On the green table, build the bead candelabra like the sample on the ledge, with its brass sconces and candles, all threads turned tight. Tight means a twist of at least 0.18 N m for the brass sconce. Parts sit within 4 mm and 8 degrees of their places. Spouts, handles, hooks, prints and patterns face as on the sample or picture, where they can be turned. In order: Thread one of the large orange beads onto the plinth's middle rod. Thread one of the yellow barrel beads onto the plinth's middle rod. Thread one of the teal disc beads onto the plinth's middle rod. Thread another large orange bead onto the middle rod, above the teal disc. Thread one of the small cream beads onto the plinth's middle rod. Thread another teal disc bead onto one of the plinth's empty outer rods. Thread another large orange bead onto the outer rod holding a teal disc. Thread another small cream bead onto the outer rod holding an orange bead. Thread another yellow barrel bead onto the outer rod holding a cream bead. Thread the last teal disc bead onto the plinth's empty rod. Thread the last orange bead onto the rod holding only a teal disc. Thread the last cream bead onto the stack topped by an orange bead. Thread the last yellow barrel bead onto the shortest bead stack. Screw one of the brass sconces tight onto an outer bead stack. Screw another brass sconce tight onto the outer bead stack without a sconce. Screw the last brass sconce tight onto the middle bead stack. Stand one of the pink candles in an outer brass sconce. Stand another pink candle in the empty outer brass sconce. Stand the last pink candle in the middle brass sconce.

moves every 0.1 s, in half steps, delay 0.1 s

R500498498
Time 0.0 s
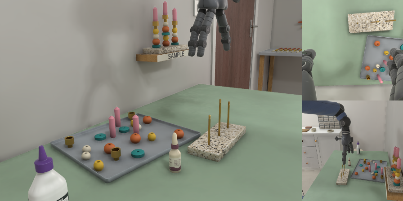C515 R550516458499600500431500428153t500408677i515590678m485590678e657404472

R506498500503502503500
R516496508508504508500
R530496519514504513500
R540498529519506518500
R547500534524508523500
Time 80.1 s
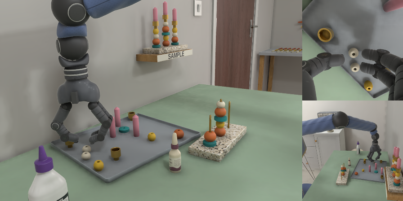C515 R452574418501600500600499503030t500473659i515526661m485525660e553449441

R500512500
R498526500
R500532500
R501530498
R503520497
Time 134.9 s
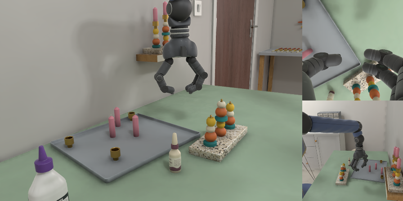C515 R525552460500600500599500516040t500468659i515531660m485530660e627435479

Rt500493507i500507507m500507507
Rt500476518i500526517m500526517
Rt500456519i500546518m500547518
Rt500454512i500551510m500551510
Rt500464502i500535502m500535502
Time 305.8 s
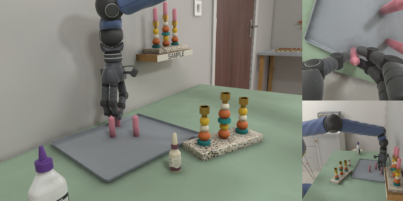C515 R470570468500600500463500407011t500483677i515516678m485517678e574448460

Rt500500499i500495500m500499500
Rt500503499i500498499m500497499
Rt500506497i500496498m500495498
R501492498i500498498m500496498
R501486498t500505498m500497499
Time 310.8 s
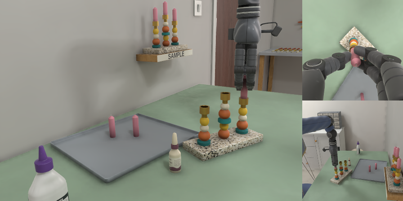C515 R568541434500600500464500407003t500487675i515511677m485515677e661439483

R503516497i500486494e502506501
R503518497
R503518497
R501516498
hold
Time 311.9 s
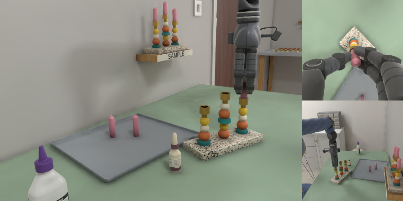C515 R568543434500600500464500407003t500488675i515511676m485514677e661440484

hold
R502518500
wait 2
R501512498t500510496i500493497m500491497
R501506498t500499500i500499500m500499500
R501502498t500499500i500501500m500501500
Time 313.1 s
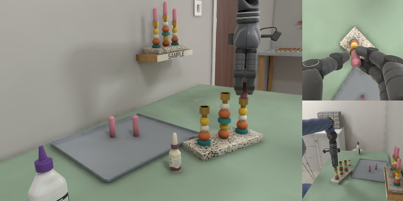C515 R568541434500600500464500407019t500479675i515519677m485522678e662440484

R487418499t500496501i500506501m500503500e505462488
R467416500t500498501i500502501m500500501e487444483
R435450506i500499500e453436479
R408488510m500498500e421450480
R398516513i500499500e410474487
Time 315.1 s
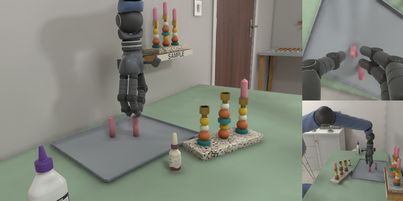C515 R487560445501600499464500407027t500475677i515524678m485524678e588434464

R501498498
hold
hold
hold
R501514498
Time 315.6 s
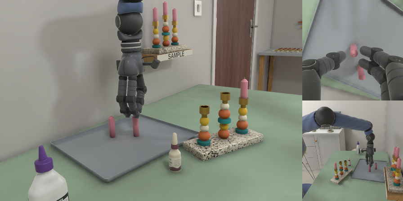C515 R487560445501600500464500407027t500475677i515524678m485524678e588435464

R501530498
R501538498
R500534498500500502500e494538510
R501524498e497544513
R501512498e501536512
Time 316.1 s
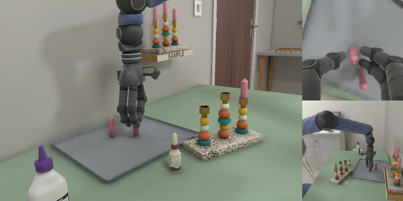C515 R487569445500600500464500407027t500475677i515524678m485524678e586441465

hold
hold
hold
hold
Rt500504500i500496500m500496500
Rt500505500i500495500
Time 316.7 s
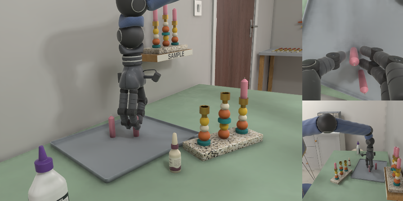C515 R487570445500600500464500407027t500475677i515524678m485524678e587444467

Rt500505500i500495500m500496500
Rt500505500i500495500m500495500
Rt500505500i500495500
Rt500505500i500495500m500496500
Rt500505500i500495500m500495500
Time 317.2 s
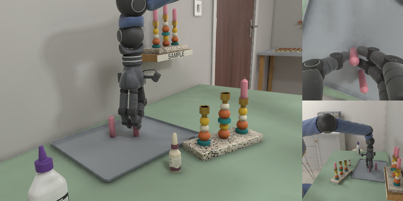C515 R487570445500600500464500407012t500483677i515517678m485517678e587444467

Rt500505500i500495500
Rt500500499i500498500m500501500
Rt500503498i500498499m500498499
Rt500506497i500496498m500496498
Ri500497498
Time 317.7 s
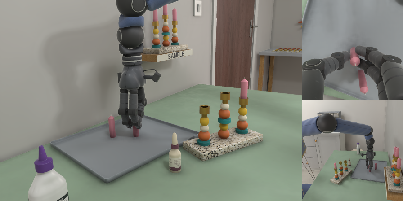C515 R487570445500600500464500407008t500485676i515514678m485516678e587444467

Rt500504499i500498499m500497499
R501490498
R501478498i500497499
R507456494
R517436487
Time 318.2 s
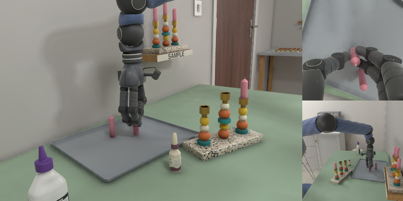C515 R487567445500600500464500407007t500485677i515514678m485516678e587444467

R539426476
R559424465e548460511
R572430457m500496499
R575436453t500505498
R577442452i500496498
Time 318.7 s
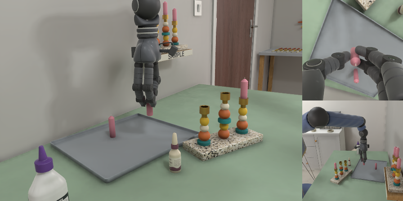C515 R503547436499600500464500407007t500485677i515514678m485516678e603433471

R579444452m500496498e554476511
R584446448t500505498m500495498e556476511
R586450448i500496499e554482511
R584456448e550486510
R578464450e545486507
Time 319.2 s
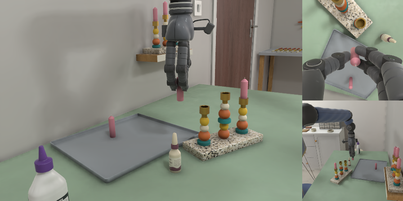C515 R525534423499600500464500407007t500486676i515514678m485515678e619426474

R564478459e537480501
R548492470e525474494
R526498481e513482495
hold
hold
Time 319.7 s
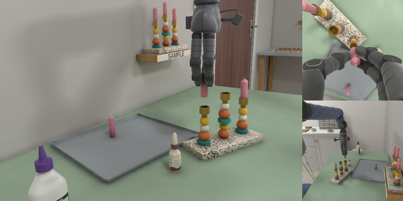C515 R536532416499600500464500407007t500486676i515514678m485515678e625421473

hold
R504510499
R503524497
R503528497
R501522498
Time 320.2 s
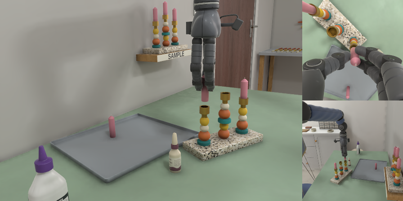C515 R536536416500600500464500407007t500486676i515514678m485515678e624422474

R501514498
R501508498
R501504498
R500504500
hold
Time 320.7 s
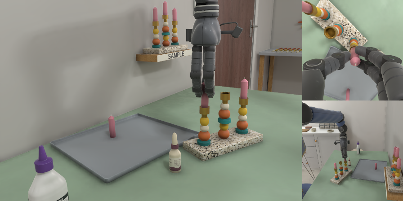C515 R536539416500600500464500407006t500486676i515514678m485515678e623425474

hold
hold
R501502498t500510496i500491497m500492497
R501504498t500518492i500486494m500486495
R501504498t500521489i500483492m500483493
R501506498t500521490
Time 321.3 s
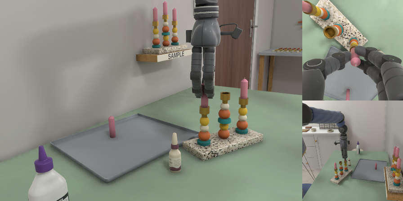C515 R536540416500600500464500407004t500487676i515513677m485514677e623426475

R501510498
R501514498
R502516500
R502518500
R501516498
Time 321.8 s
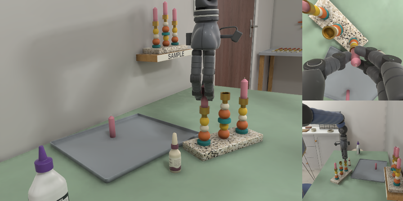C515 R536542417500600500464499407003t500488675i515512677m485514677e622427475

R501514498e493504498
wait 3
R501510498
R501512498
R501514498
R501516498
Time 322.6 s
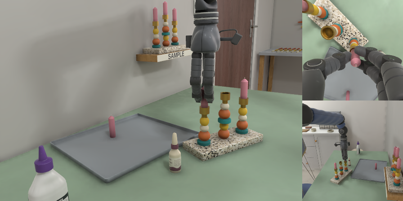C515 R536543417500600500464499407003t500488675i515512677m485513677e622427475

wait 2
R501510498t500510495i500492497m500492497
R501504498t500499500i500499500m500499500
R501502498t500498500i500501500m500501500
R503498497502502500500t500498500i500503500m500503500
Rt500497500i500504500m500504500
R501494498t500491500i500509500m500509500
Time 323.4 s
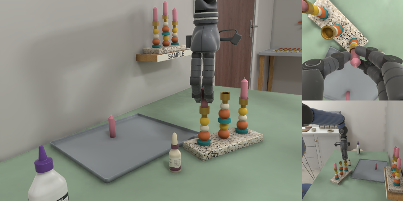C515 R536543417500600500464500407007t500485675i515514677m485515677e622427475

R501466498t500490501i500511501m500511501
R498436499i500511501m500511501
R481422505i500504501m500503501e509464487
R460428514i500500501e494452475
R432462525m500497500e467464473
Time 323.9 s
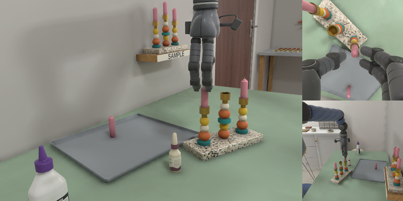C515 R534533417500600500464500407029t500475676i515526677m485527678e624422473

R412504534m500498500e441494480
R403528541e430512482
R407536540e430520484
R408538537e428524485
R412542534e428528483
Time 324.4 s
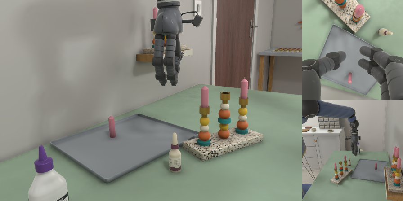C515 R509534428501600499464500407027t500475676i515524678m485524678e605419465

R412546534e427532481
R412550536e427536481
R412550536e427538479
R412554534e424544476
R417556533e427544473
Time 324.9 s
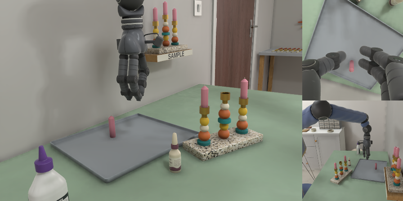C515 R485547438501600499464500407027t500475676i515524678m485524678e584427459

R423556531
R440548523
R458538514e463550493
R481522507e482538502
hold
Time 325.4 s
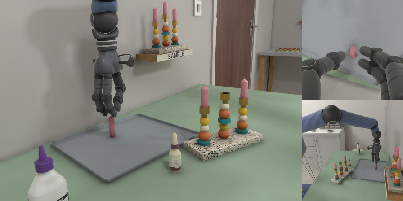C515 R468560445501600499464500407027t500475676i515524678m485524678e572438454

hold
hold
R500514498
R500532498
R501538498
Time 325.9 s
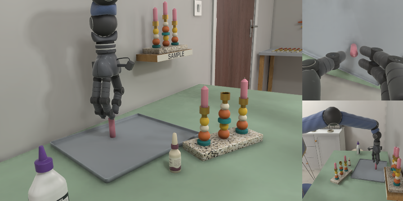C515 R468561445500600500464500407027t500475676i515524678m485524678e572438454

R501532498
R501520498
R501512496
R501504496
hold
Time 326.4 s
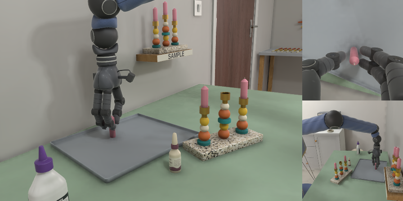C515 R468570445500600500464500407027t500475676i515524678m485524678e570443455

hold
Rt500503500i500496500m500497500
Rt500504500i500495500m500496500
Rt500504500i500495500m500496500
Rt500504500i500495500m500496500
Rt500504500i500495500m500496500
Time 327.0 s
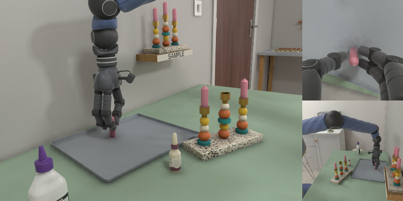C515 R468570445500600500464500407019t500479676i515519678m485520678e570444455

Rt500504500i500495500m500496500
Rt500504500i500495500m500496500
Rt500504500i500495500m500496500
Rt500501500i500495500m500496500
Ri500499500m500499500
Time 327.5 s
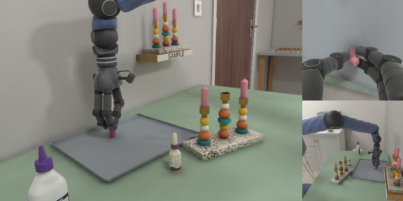C515 R468570445500600500464500407009t500483677i515514678m485516678e570444455

Rt500503499i500498499m500498499
Rt500507497i500497497m500497498
Ri500496498
R502490500m500496499
R502478500i500495499
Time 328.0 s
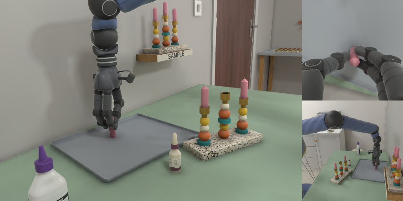C515 R468570445500600500464500407007t500485676i515513678m485515678e571443455

R511456495t500505499
R525438492m500495498e522468505
R546428487e541458515
R564430482e555460523
R575436479e564464527
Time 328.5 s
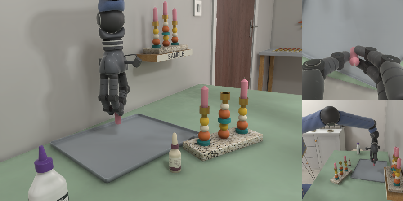C515 R476556443499600500464500407007t500484677i515512678m485515678e577436458

R581442478e567470529
R585448479e569474528
R589450478e571478528
R589454476e570482526
R589456476e570484524
